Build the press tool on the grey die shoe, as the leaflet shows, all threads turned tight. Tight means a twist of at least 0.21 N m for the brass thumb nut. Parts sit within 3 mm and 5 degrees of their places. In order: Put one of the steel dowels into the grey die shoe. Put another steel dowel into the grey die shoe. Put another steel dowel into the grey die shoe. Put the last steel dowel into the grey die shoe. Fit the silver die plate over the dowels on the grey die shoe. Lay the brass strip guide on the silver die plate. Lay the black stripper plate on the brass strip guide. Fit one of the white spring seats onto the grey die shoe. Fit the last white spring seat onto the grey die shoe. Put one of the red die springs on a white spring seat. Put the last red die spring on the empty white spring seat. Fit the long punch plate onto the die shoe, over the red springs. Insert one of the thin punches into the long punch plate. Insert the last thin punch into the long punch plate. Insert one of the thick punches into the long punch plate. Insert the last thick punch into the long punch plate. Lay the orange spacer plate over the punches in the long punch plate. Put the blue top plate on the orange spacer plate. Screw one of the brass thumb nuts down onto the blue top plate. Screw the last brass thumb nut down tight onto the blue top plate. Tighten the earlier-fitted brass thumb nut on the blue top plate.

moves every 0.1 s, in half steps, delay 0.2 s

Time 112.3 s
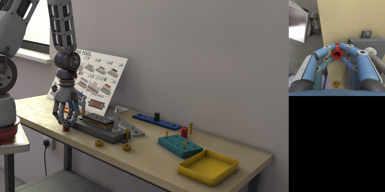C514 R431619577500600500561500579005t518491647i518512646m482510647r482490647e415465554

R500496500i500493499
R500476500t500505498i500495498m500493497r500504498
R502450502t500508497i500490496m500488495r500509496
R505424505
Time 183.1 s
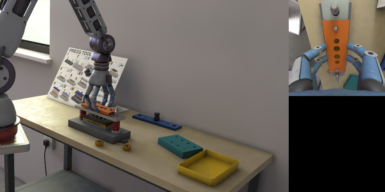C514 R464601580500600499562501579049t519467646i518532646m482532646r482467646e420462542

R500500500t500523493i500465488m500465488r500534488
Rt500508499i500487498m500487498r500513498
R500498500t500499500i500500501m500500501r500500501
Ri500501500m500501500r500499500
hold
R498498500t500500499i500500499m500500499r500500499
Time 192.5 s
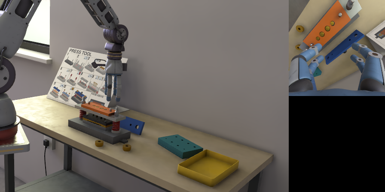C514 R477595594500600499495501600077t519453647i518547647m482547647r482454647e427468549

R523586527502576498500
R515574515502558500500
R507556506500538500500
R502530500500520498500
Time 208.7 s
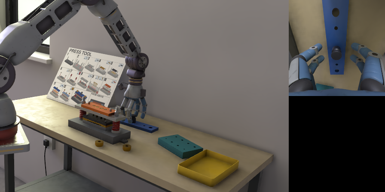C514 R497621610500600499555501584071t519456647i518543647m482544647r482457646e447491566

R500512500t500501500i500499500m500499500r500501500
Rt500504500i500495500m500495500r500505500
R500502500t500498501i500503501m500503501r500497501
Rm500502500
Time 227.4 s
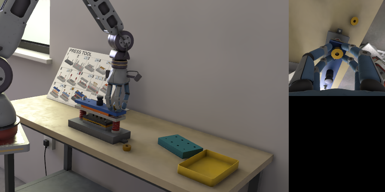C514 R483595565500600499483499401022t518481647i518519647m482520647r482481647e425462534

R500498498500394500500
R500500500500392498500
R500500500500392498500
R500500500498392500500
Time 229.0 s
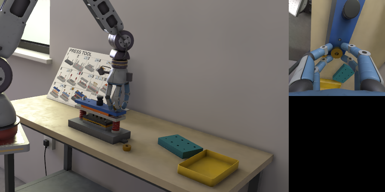C514 R483594565500600501519499598020t518482647i518518647m482518647r482481647e425462533

R500498500500392500500
R500500500500392500500
R500500500498392500500
R500500500498394500500
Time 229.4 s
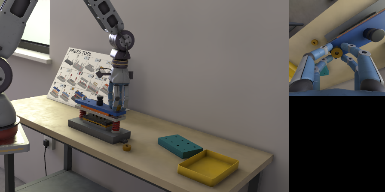C514 R482594565499600501445499583020t518482647i518518647m482518647r482481647e425462533

R500498500500394500500
R500500500500400500500
R500500500500436500500
R500500502500476500500
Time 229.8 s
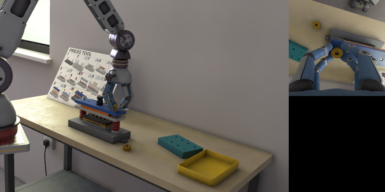C514 R483594565499600499403499522020t518482647i518518647m482518647r482481647e425462533

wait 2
Rt500502500i500498500m500498500r500502500
Rt500506500i500495500m500495500r500505500
R500502500i500495500m500495500r500505500
Rt500505500i500495500m500495500r500505500
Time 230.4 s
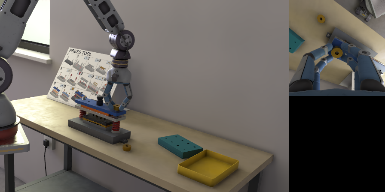C514 R482594565499600499401499512017t518484647i518517647m482517647r482483647e425462534

Rt500506498i500493498m500493498r500507498
R500500500t500512495i500483493m500484493r500516493
Rt500512495m500484493r500515493
Rm500488495r500512495
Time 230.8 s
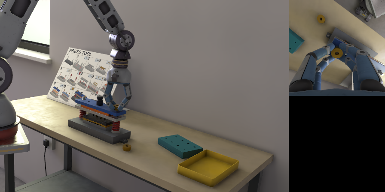C514 R482594565499600499401499512008t518488647i518512647m482511646r482489646e425462534

Rt500508497i500488495r500510496
Rt499506498i500491496m500492497r500507497
R500498500500506500500t499504498i500493497m500494498r500505498
R500498500500546500500t499503499i500494498m500496499r500504499
R500498500500588500500t499502499i500496499m500497499r500502500
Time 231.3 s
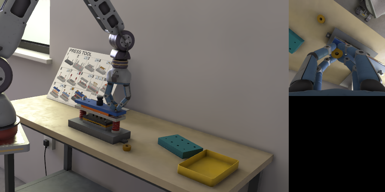C514 R482594565499600499401499513002t519491646i518510646m482508645r482492645e425462534

R500498500500610500500t500502499m500497499
R500498500500616500500i500496499m500498499
R500500500502616500500t500501499i500497499r500501499
R500500500502616500500t499501500i500498500m500499500r500501500
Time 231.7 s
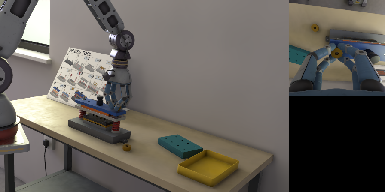C514 R482594565499600500427499568004t519490646i518510646m482509646r482491646e425462533

R500498500500616500500
R500498500500614500500r500501500
R500500500500614500500i500499499m500499500
R500500500502616500500t500501499
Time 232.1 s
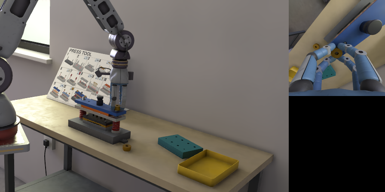C514 R482594565499600501502499600005t519489647i518510647m482510646r482490646e425462533

R500500500502616500500
R500500500502616500500m500500499
R500500500500614500500r500501500
R500500500500614500500r500500501
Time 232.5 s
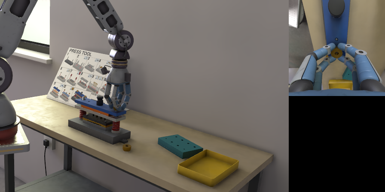C514 R483594565500600501576499566005t519489646i518510646m482510646r482490646e424462533

R500500502502616500500m500499500r500501500
R500498502502616500500t499502499i500498499r500502499
R500498500502616500500m500498500
R500500500502616500500r500501499
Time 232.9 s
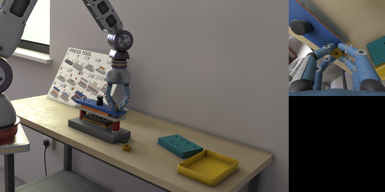C514 R482594565501600500597499478005t519489646i518511646m482510646r482491646e424462533

R502500502500616500500t500501500
R502498502500616500500
R500498500500616500500t500502500i500497499
R500498500502614500500
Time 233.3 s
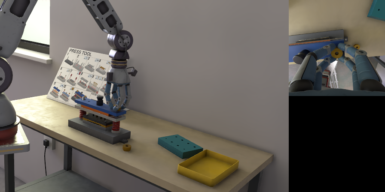C514 R482594565501600499557499418005t519490646i518511646m482510646r482491646e424462534

R502500500502614500500t500501499i500498499r500501500
R502500500500616500500m500499499
R500498500500616500500r500500501
R500498500500608500500t499500500i500499500m500499500
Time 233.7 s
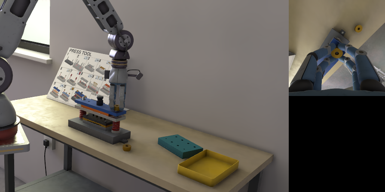C514 R482594565500600499478499403005t519490646i518511646m482510646r482491646e425462534

R500498500500568500500t499501500i500497499m500497499r500501499
R502500500500526500500t499502500i500496499r500502499
Ri500497499
R500498500t500501500m500498499r500501500
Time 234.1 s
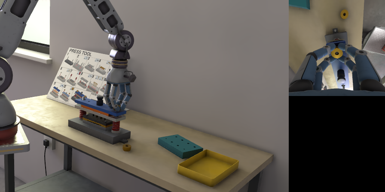C514 R482594565500600499425499433005t519490646i518511647m482510646r482491646e425462534

Ri500498499r500500499
R500498500t500498500i500500499m500501500r500498500
Rt500495500i500504500m500505500r500494500
Rt500493500i500507500m500507500r500492501
R500498500500494500500t500493500i500507500m500507500r500492501
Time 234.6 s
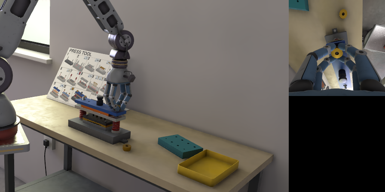C514 R482594565500600499425499434007t519488646i518512646m482511646r482490646e425462534

R500498500500454500500i500506500m500506500r500494500
R500500500498412500500i500503500m500503500r500497500
R500502500498390500500i500501500m500501500r500499500
R500502500500386500500i500499500
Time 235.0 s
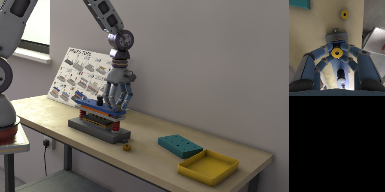C514 R483594565500600499450499414021t519482646i518519647m482519646r482482646e424462534

R500500500500384500500t500501500
R498500500500384500500
R498500500500384500500
R500500498500386500500
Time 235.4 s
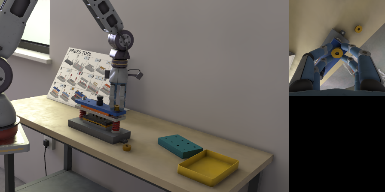C514 R483594565501600499521499402020t519482646i518518646m482519646r482481647e424462534

R502500500500386498500
R500500500500384498500
R500500500498384500500
R500500500498386500500
